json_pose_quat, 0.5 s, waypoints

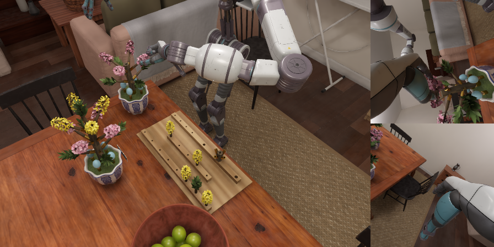R 469 -504 1114, 0 0 -100, 100 0 0, 119, tips 21 -14 152, 30 130 154, 6 130 155. L 535 23 1109, 56 -67 -48, 76 65 -2, 20, tips 22 -29 153, 23 -84 155, 9 -54 84. Base. Camera 1083 948 1866, -42 -50 -76, -75 66 -1
{"right": {"position": [0.469, -0.504, 1.114], "rotation": [0.001, -0.707, -0.707, 0.001], "gripper": 0.119, "thumb": [0.021, -0.014, 0.152], "index": [0.030, 0.130, 0.154], "middle": [0.006, 0.130, 0.155]}, "left": {"position": [0.535, 0.023, 1.109], "rotation": [0.458, 0.357, 0.784, -0.220], "gripper": 0.020, "thumb": [0.022, -0.029, 0.153], "index": [0.023, -0.084, 0.155], "middle": [0.009, -0.054, 0.084]}, "base": [0.000, 0.000, 0.000]}

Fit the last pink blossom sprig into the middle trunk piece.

{"right": {"position": [0.468, -0.504, 1.114]}, "left": {"gripper": 0.024, "thumb": [0.022, -0.025, 0.153], "index": [0.023, -0.087, 0.155]}}
